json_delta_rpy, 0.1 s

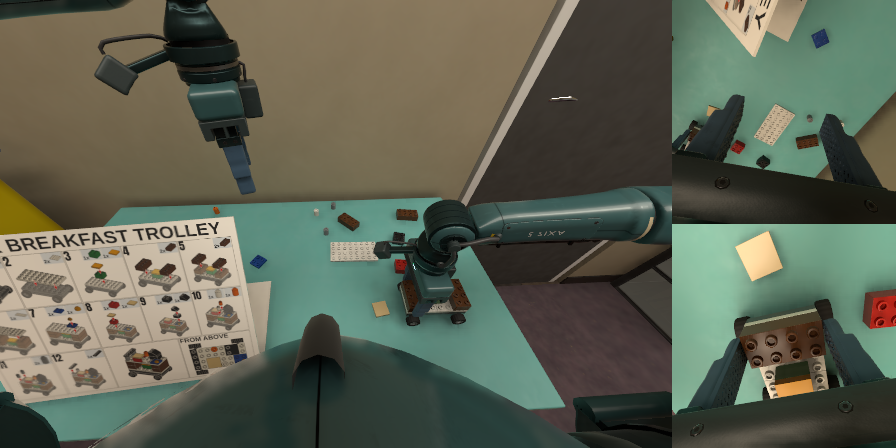R 327 -180 57, 0 0 -100, 100 -1 0, 68. L 410 118 316, 0 0 -100, 96 29 0, 68. Base. Head -3 46. Camera 110 -4 502, 70 -4 -72, -5 -100 0

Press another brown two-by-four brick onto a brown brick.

{"right": {"grip": 0.71}}
